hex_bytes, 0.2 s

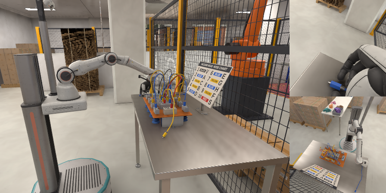R -44 484 1683, -28 96 -5, -18 0 98, 17, tips 24 40 154, 25 94 157, 9 61 105, -14 57 94, -30 56 84. Base. Camera 1368, 0 28 96, 100 1 0

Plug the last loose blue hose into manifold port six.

7FE80A85C8168027FBDFE800800800800800800800800800800800800800800800800800800
